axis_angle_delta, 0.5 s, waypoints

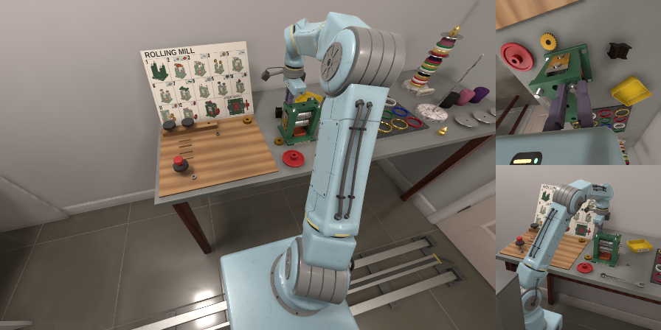R 601 -141 161, 1 0 -100, 100 -2 1, 16. Base. Camera 14 166 556, 61 -16 -78, -25 -97 0

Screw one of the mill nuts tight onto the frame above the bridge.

position: -0.4 -0.7 0.0; rotation: 0.00 0.01 -1.00 61.9; gripper: 0.0
